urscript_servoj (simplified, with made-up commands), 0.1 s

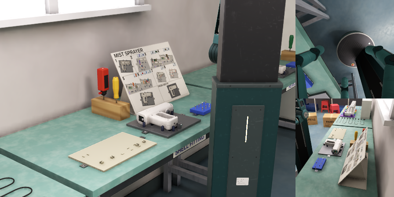R joints 56 -18 107 36 -68 117, 259 -157 90, 1 0 -100, -100 0 -1, 104, tips 0 -60 152, 52 30 152, -53 31 152. Torso joints 820. Base. Camera -1535 374 674, 95 -1 -30, -1 -100 0
servoj([0.9813, -0.3140, 1.8738, 0.6201, -1.1953, 2.0362])
rq_move(75)
set_thumb([0.000, -0.060, 0.152])
set_index([0.052, 0.030, 0.152])
set_middle([-0.053, 0.031, 0.152])
set_torso([0.820])
set_base([0.000, 0.000, 0.0000])

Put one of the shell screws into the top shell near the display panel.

servoj([0.9969, -0.3194, 1.8806, 0.6283, -1.2033, 2.0224])
set_middle([-0.052, 0.031, 0.152])
set_base([0.035, 0.001, 0.0551])
